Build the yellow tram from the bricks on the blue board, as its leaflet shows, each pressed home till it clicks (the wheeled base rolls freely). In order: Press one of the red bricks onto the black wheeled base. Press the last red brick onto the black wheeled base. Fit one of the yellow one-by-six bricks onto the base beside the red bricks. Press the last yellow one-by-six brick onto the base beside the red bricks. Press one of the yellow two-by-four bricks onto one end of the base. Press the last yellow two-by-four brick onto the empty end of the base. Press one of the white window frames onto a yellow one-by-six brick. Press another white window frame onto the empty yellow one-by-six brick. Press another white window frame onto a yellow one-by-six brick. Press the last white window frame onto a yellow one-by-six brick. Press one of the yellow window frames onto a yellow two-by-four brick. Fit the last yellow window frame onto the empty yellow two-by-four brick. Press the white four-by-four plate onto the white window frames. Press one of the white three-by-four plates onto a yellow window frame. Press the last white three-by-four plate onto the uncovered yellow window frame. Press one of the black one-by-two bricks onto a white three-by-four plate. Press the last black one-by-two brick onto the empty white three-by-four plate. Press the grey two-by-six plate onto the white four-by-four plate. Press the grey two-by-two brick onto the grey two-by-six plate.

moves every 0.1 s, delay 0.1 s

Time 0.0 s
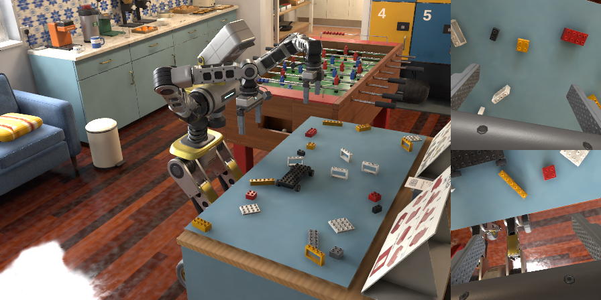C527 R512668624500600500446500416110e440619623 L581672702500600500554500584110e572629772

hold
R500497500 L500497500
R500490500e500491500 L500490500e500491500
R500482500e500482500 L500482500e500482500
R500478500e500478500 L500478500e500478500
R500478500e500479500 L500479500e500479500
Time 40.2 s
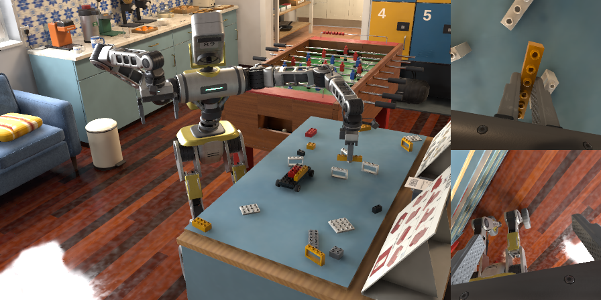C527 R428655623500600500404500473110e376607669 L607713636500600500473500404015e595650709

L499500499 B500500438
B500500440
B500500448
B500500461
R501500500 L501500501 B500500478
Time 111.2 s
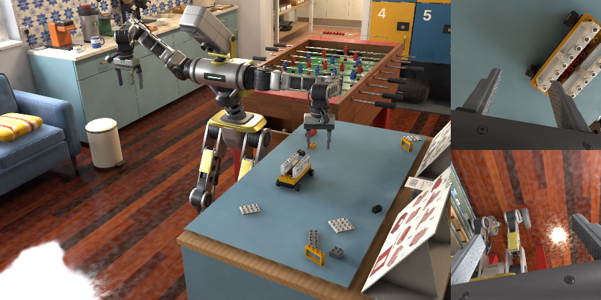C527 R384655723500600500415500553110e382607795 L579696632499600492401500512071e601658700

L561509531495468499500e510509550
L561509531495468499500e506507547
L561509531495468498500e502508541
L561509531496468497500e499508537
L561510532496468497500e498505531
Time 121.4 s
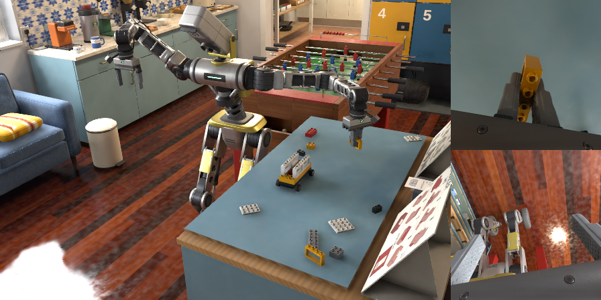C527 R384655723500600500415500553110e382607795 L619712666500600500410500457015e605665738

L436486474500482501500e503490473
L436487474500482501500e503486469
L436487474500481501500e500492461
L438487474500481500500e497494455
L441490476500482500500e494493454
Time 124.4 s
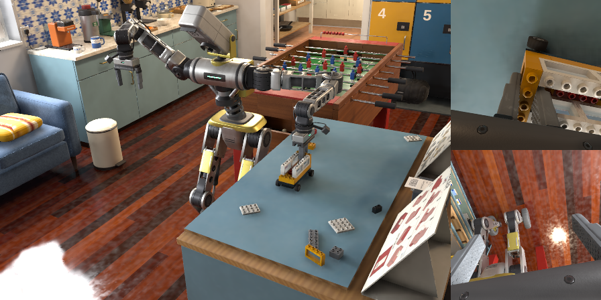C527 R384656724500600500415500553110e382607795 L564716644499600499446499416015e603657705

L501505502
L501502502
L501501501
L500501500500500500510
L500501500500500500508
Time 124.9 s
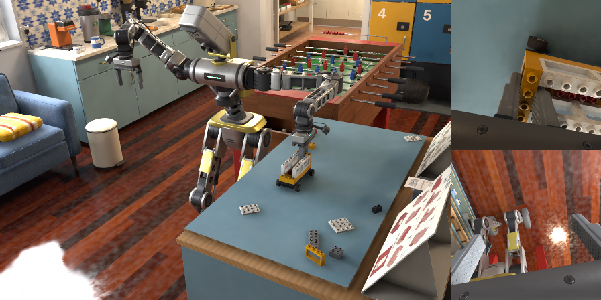C527 R384655723500600500415500553110e382607795 L564716645500600500446500416017e603657706

hold
hold
hold
hold
L500486500
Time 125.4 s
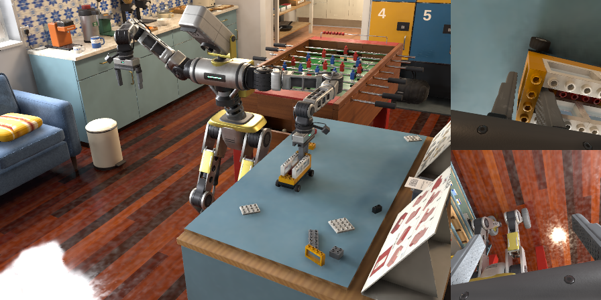C527 R384655723500600500415500553110e382607795 L564716645500600500446500416023e603657706

L501471499
L505462496500501500500e499503497
L512461491500502500500e498504494
L525476480500505499500
L539495470499508498517
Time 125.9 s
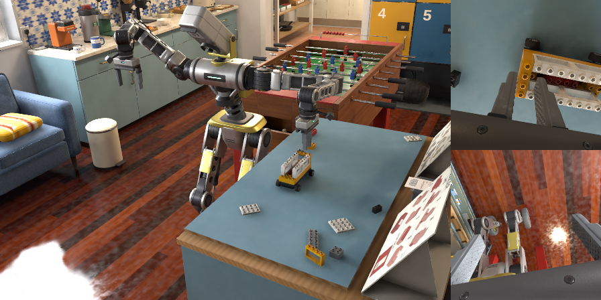C527 R384655723500600500415500553110e382607795 L568699642500600499444500417023e603658705

L547510465498509497500
L548517464498509497500
L548520464498509497500
L549521463497509497500
L548521463497508497500
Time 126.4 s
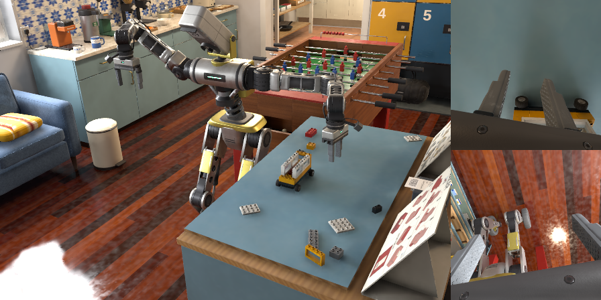C527 R384655723500600500415500553110e382607795 L593706622504600497431500428040e600656697

L545521466497508497500
L537517472498507498500
L527511480498505498500
L514506489
hold
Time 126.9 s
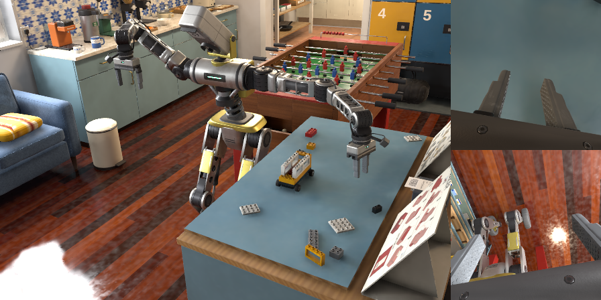C527 R384655723500600500415500553110e382607795 L612714608505600493423500437040e591656682

hold
L501501500
hold
B501500500
B505500500
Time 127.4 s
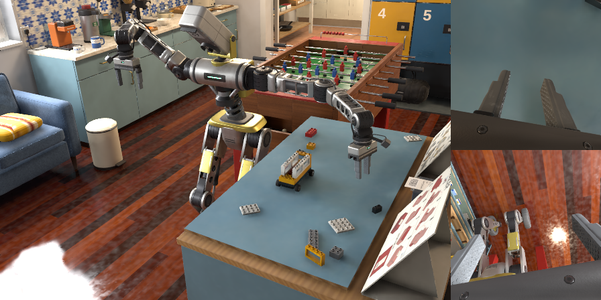C527 R384655723500600500415500553110e382607795 L613714607506600492423500437040e590656681

B513500500
B522500500
B531500500
B540500500
B547500499
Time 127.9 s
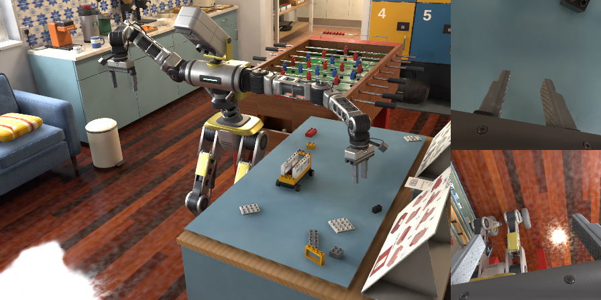C527 R378655714500600500415500553110e377607788 L607714598506599492423500437040e586656673

B553500499
B558500500
B562500500
B565500500
B567500499
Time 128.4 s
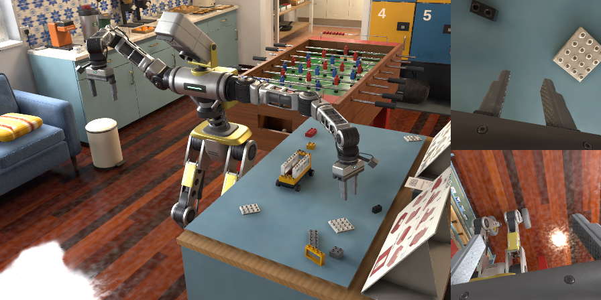C527 R361655687500600500415500553110e361607762 L590714570506600492422500437040e569656647

B568500499
B567500500
B565500500
B562500499
B558500499
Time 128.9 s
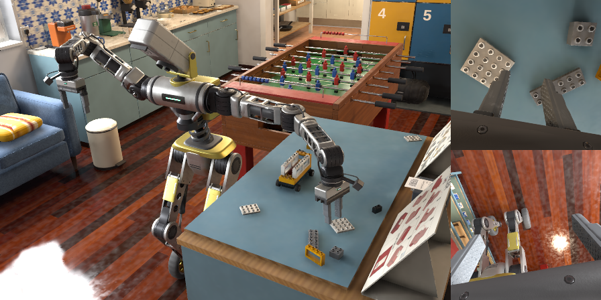C527 R341655655500600500415500553110e342607730 L570715539506600492422500437040e550656615

B552500500
B546500500
B539500500
B531500500
B522500500
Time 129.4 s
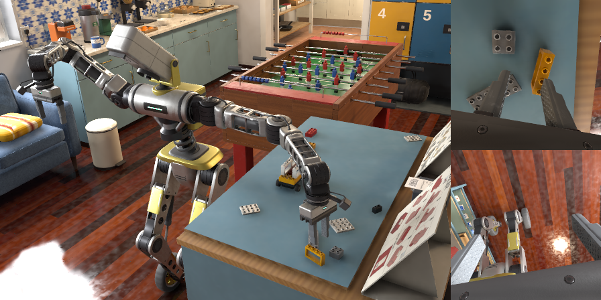C527 R327656633500600500415500553110e327607707 L556715516506600492422500437040e535656592

B513500500
hold
hold
hold
hold
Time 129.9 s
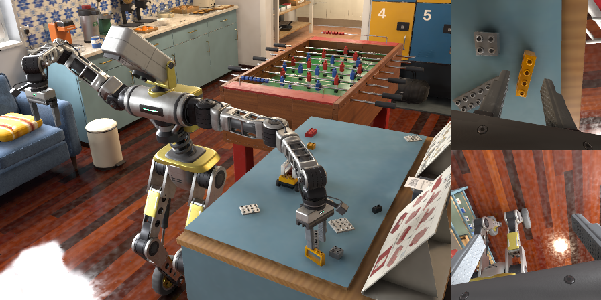C527 R325655630500600500415500553110e324607701 L554714512506600492422500437040e531656586

hold
hold
L500502500
L499514501
L497526501
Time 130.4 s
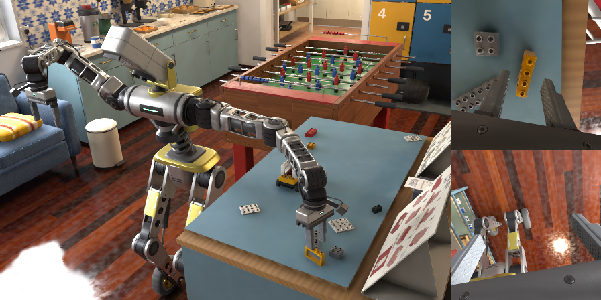C527 R325655630500600500415500553110e324607701 L554715512506600492422500437040e531656586

L498529501
L498525500
L499516500
L500507500
hold
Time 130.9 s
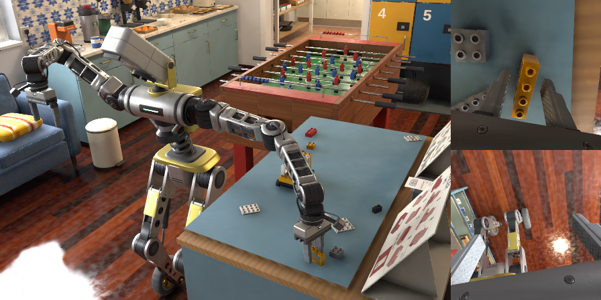C527 R325655629500600500415500553110e324607701 L552728513506600492422500437040e530658585

hold
L500500500500500500460
hold
hold
hold
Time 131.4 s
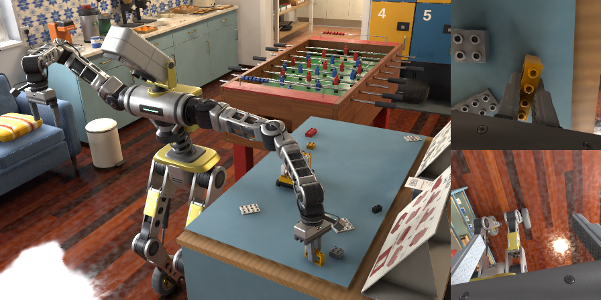C527 R325655629500600500415500553110e324607701 L552728513506600492422500437015e530659585

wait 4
L501500501
hold
hold
hold
L498487505500499500500
L494474511500498500500
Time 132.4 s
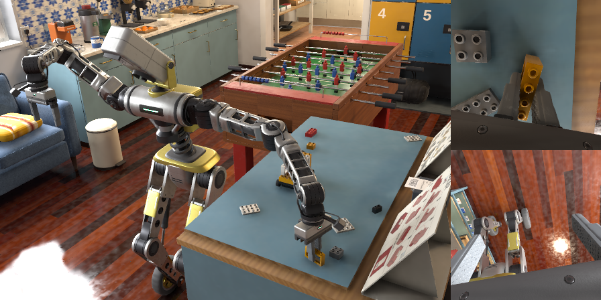C527 R325655629500600500415500553110e324607701 L553728513506600492422500437015e530658585

L489470521500497500500
L483473532500495500500
L478476542500494501500
L475479549501493501500e520497548
L473483553501492501500e515497546
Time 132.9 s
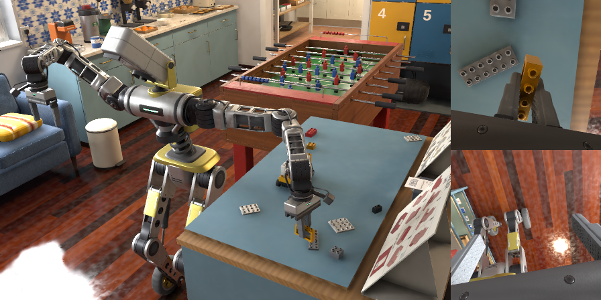C527 R325655629500600500415500553110e324607701 L546714527507599492427499432015e542654604

L472485553501492501500e511496545
L472486554501492501500e508499545
L471486554501492501500
L472487553501492501500
L473487552501493501500
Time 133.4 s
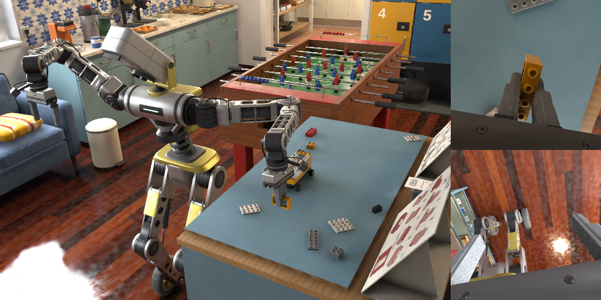C527 R325655629500600500415500553110e324607701 L531705556508599492438499421015e548653629

L477489543501494501500e498501532
L483493532502495501500e498504521
L491497517e499502511
L496499506e499498502
L499500501e500499500
